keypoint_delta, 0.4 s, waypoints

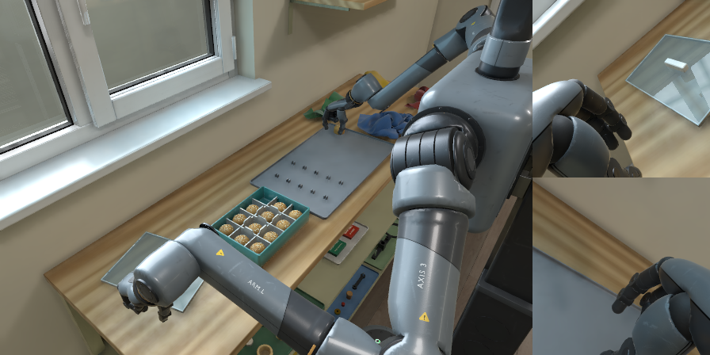R 247 705 1281, -1 100 1, -68 -1 74, 25, tips 17 17 124, 26 75 125, 6 43 75, -13 40 66. L -222 633 446, 0 100 0, 77 0 -64, 29, tips 17 -24 123, 26 -70 125, 6 -70 124, -13 -40 67. Base. Camera 801, -1 59 81, 100 1 0

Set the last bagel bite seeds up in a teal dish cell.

R566514618498499490510500510t500500500i500500500m500500499r500500500 L500500500503501497496501503t500500500i500500499m500500500r500500500 B500500500
